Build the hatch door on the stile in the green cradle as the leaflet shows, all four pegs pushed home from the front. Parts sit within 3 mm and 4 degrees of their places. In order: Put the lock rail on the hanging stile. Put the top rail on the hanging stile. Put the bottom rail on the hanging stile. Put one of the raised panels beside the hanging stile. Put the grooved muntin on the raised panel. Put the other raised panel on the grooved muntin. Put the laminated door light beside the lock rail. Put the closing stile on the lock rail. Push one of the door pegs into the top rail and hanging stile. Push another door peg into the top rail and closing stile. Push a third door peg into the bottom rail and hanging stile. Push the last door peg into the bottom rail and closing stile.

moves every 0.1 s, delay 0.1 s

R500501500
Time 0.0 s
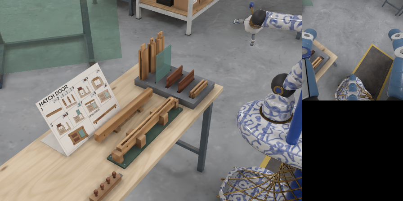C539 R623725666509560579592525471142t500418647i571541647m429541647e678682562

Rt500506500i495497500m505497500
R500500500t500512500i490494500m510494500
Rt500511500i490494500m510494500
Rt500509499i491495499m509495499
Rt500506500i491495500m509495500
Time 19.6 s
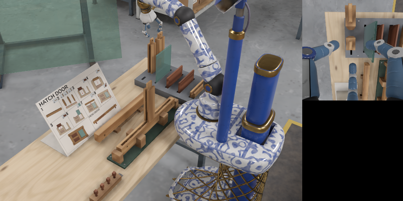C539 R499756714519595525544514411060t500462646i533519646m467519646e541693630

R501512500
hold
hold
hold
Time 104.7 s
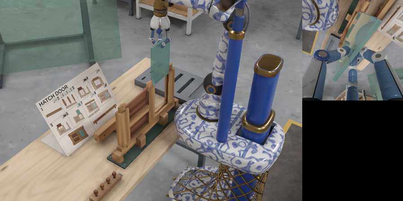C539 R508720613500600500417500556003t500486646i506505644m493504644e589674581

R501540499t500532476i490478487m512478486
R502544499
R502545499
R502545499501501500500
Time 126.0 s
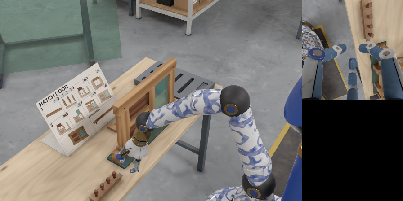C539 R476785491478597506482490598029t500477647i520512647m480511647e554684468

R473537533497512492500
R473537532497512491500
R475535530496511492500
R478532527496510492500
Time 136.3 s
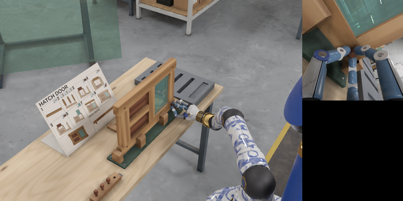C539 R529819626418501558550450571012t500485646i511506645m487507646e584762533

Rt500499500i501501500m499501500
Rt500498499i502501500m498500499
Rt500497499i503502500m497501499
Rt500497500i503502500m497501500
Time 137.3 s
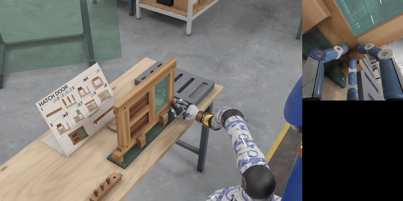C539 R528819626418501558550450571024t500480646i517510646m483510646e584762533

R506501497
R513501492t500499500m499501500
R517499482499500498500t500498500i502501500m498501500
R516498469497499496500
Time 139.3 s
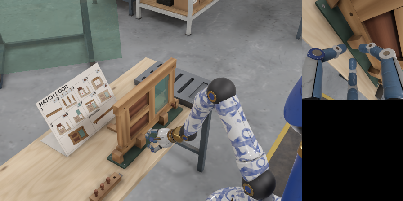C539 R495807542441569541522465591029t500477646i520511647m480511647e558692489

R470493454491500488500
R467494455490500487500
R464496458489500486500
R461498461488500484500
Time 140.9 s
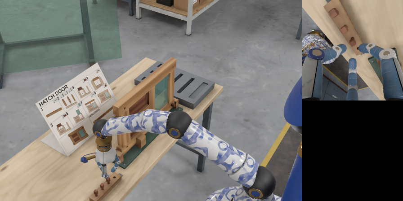C539 R451810503501600499509501600029t500477646i520511647m480511647e523717478

R501501501
R501506501
R501513501
R501519500
R501522500500500501500
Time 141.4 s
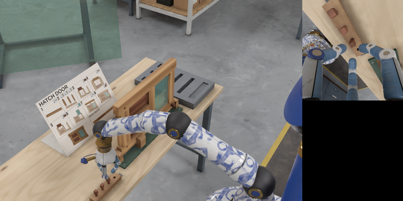C539 R451813504501600499509501600029t500477646i520511647m480511647e522720478

R501519500
R501514501t500502500i498499500m503499500
R502508500t500504500i496498500m505497500
R502504500t500504500i496498500
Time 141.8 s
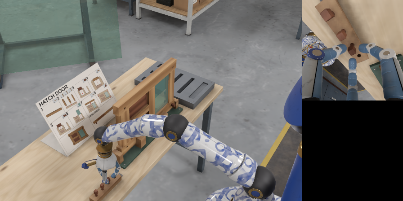C539 R451821504500600499509501600027t500478646i519511647m481511647e520722479

Rt500504500i496498500m505497500
R501501500t500504500i496497500m505497500
R501502500t500504500i496497500
Rt500502500i495497500m502499500
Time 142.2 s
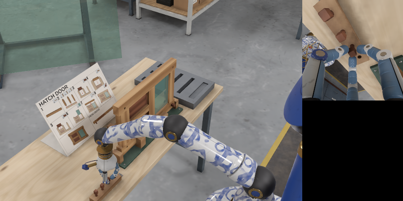C539 R451821504500600499509501600016t500483647i514508647m487508647e520722479

R501502501t500502499i497499499m504498498
Rt500506497i492496495m510494494
Rt500511494i487493491m516491490
Ri489493493m514491492
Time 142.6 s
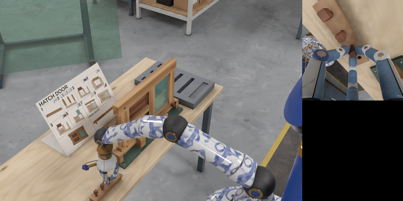C539 R451822504500600499509501600012t500484646i511506646m489507646e520723479

Rt500510495i490494494
Rm512490493
R501499500m511490493
R501491500
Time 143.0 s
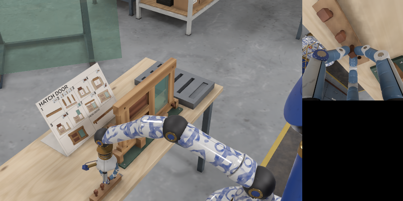C539 R451822504500600499509501600011t500485646i511506645m490508646e520723479

R502480500
R505468501501500501500
R510460502502500504500
R522458506506500510500i491495495m511489492
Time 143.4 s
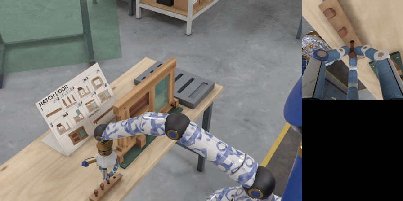C539 R452812504498600500509500600011t500485646i511506645m489507646e525713477

R535461510511501515500t500510495i490495494m512488491
R545465514513501518500m512488492
R548469516514500519500t500512494i488494493m513487490
R547474522513500518500t500511495i490495495m512488492
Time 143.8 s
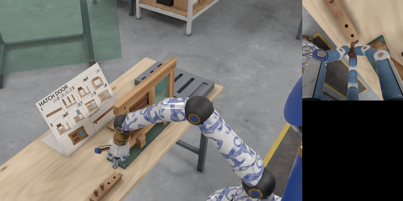C539 R466795509475595516511486598010t500485646i510505645m489507646e547689470

R545477528512501517500
R542481535511501515500t500510495i492496496m511489492
R539484539510500513500
R536488541509500512500m511488492
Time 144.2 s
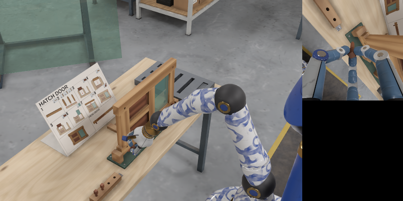C539 R483785522453582532517472595010t500485646i510505645m489507646e566680470

R534490543508501511500
R534490545508501511500t500512495e536501525
R534490546508500511500t500513493i490495494m514487490e536503524
R534490545508500511500t500515492i488494493m515486488
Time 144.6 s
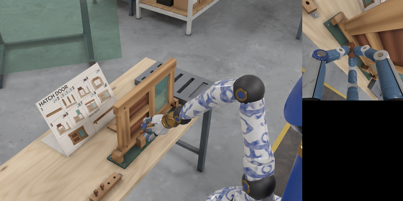C539 R496779541441569542523464591010t500484646i510505645m489506646e582680481

R534490547508500512500i487493493m516485488
R534491547508500512500i488493493
R535491547508500512500
R534491547508501512500
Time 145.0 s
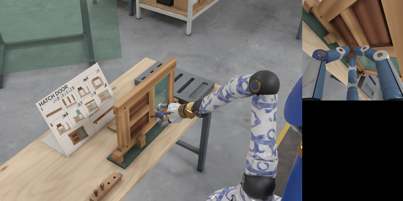C539 R509774561431553549529458586010t500485646i510505645m489506646e598685492

R534491547508501512500
R534491547508500511500t500514493i490495494m514486489
R534490546509500511500t499515492i489494493m516484488
R533490546509500512500t499514493i491495495m514485489
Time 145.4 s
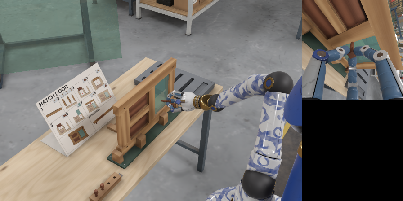C539 R523769581424535554537454581010t500485646i510505645m489506646e614696502

R532491546508500512500t499515492i489494494m516484488
R533491547508501512500
R533491547508501512500t499515492
R528491545508500511500t499515492
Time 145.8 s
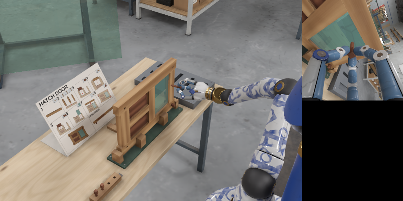C539 R536764601420514558545452575010t500485646i509505645m488506646e624710510

R521493542507500509500
R509495532505501506500
R498498520503501504500
R495499510t499515492i490494494
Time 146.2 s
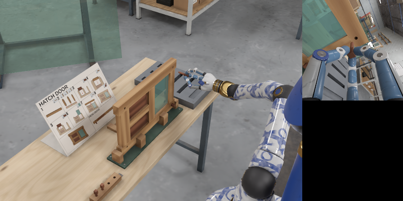C539 R542760616419501558550451571010t500485646i509505645m488506646e624720517

R498500504t499514493i492495496m515485489
Rt499511495i497498499m511488492
R501501500t499512494m512487491
Rt499513494
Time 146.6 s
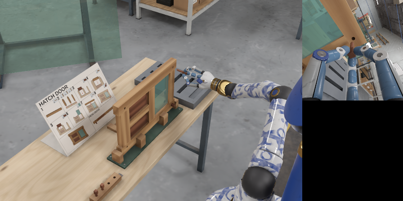C539 R541760618419499558551451571011t500484646i510505646m488506646e623721518

Rt499513493i496497497
R500501502
R496499505
R492498507
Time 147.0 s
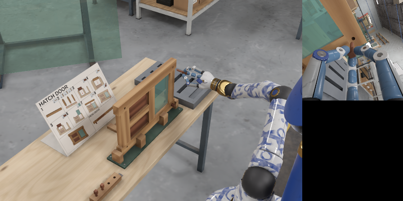C539 R540760618419499558551451571010t500485646i510505645m488506646e622721518

R491498507
R492499507
R495500506
R495501506t499513494i497497499
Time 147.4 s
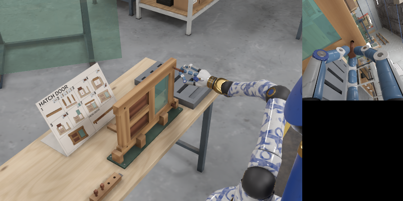C539 R536759621419499558551451571011t500485646i510505645m488506646e619722520

R493501506
R492501507
R492500507
R492501507
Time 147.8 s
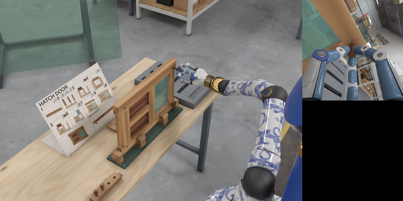C539 R532759624419499558551451571011t500485646i511505646m489506646e616724522

R493501507
R493501506
R495500505
R496501504500499500500
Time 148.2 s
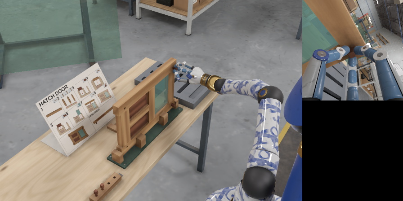C539 R529759626419499558551451571011t500485646i511505646m489506646e613726524

hold
hold
hold
Rt499508496i498499499m508492495
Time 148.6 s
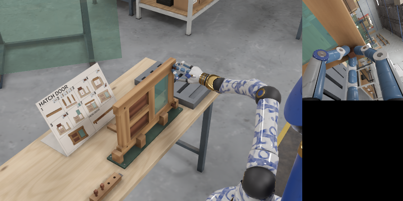C539 R528759627418499558551451571011t500485646i511505646m489506646e612726524

Rt500501500i499500500m501499500
Rt500499500i501500500m499500500
Rt500498500i501500500m499500500
Rt500498499i502501499m498500499
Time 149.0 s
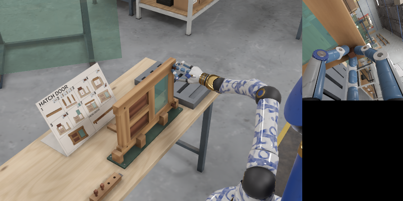C539 R528759627418499558551451571014t500483646i512506646m487508647e612726524

Rt500498500i503502500
Rt500496500i504502500m496501499
Rt500497500
Rt500499500i504502500m496502500
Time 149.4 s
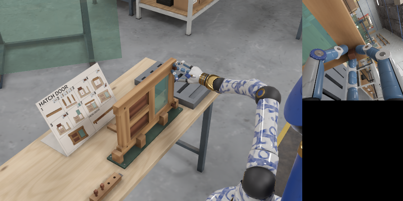C539 R528759627418499558551451571021t500479646i515508646m484508646e612726524

Ri503502500
Ri502502501
hold
hold
R510501494t500499500i500501500m500501500
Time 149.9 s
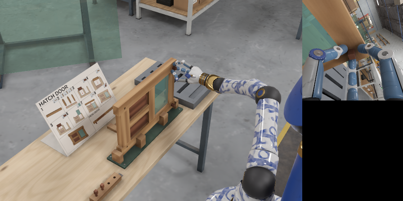C539 R528759627418499558551451571025t500480646i518510647m482510646e612726524

R517501487t500497501i502502500m498502501
R519502474498500498500e522480483
R512506463496500495500t500498500
R497508455495500492500
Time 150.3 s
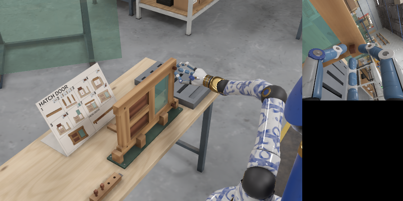C539 R533760619419502558550451572029t500477647i519511647m480511647e620719518

R482510453493499490500
R474512452492499489500
R473513451491499489500
R473512451491499488500
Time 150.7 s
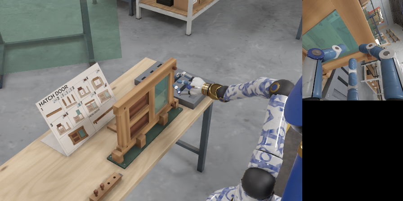C539 R526764599420519557543452576030t500477646i520512647m480512647e616704509

R473512451492499488500
R473512452492499489500
R473511452492500489500
R473511452491500488500
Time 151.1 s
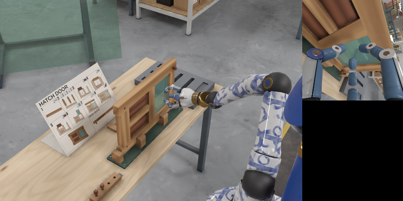C539 R514770577425539553535455582030t500477646i520512647m480512647e603691499

R472511452491500488500
R473512453491499489500
R473512452492499489500
R473511452492500489500
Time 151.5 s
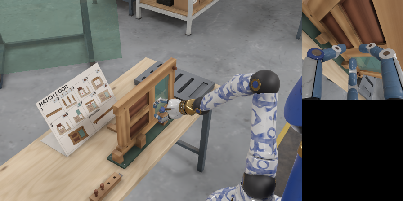C539 R503775557433557547527460588030t500477646i520512647m480512647e588683488

R472511452492500489500
R472512453491500488500
R472512453491500488500
R469512454491500488500
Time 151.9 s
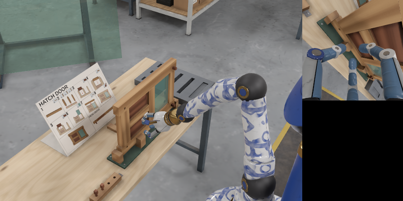C539 R491781536444573539521467592030t500477646i520512647m480512647e573680475

R468514455491500488500
R466517458491499487500
R464520461490499486500e461514494
R461523465489500485500e458521503
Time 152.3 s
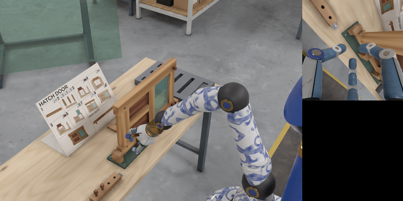C539 R478788517458586528515476596030t500477646i520512647m480512647e556683468

R460525469489500485500
R458528472489499484500
R457529475489499484500
R459529479489500485500
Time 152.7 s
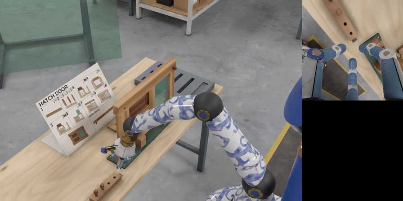C539 R460799503481597513510489599030t500477646i520512647m480512647e535698472

R463526482490500487500
R473520487492499491500
R483513492495499495500
R493505497498500498500
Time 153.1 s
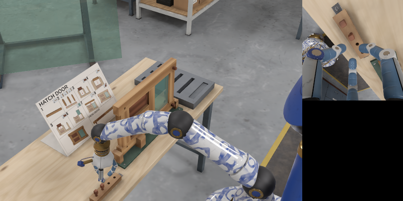C539 R447809496499600500509500600030t500477646i520512647m480512647e521719474

hold
hold
hold
hold
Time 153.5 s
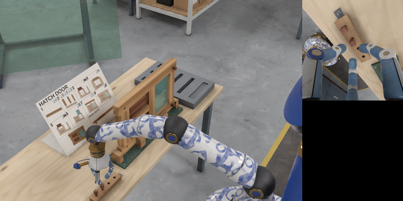C539 R446810495500600499509501600030t500477646i520512647m480512647e520720474

R501506500
R501513500
R501519500
R501522500
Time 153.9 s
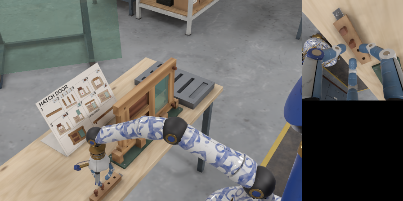C539 R445814495500600499509501600030t500477646i520512647m480512647e519722475

R501519500
R501514501t500502500i497498500m503498499
R502508501t500504500i496497500m505497499
Rt500504500i496497500m505497500
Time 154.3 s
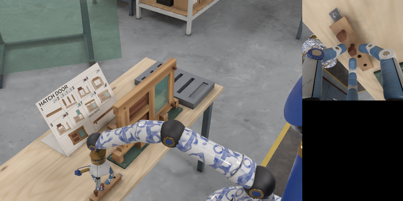C539 R445821495500600499509501600026t500478646i518510647m482510647e518725475

R501501500t500504500i495497500m504498500
Rt500504500i495498500m504498500
R501502500t500504500i495498500m505497500
Rt500504500i496498500
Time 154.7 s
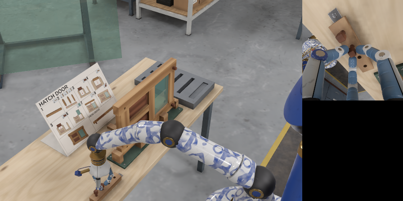C539 R445821495500600499509501600015t500483646i513508647m487508647e518725475

R502502500t500502499i497498498m503498498
Rt500507496i491494494m510494494
Rt500512493i484491489m516490489
Ri487492492
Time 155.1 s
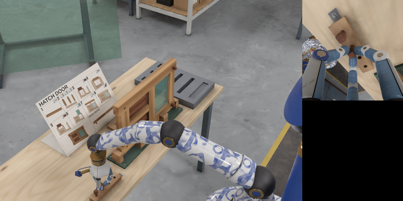C539 R445822495500600499509501600008t500485645i507504644m490508646e518725475

Ri492496495m512489491
Rt500509496i495498498m509490494
R501499500m508489494
R501491500
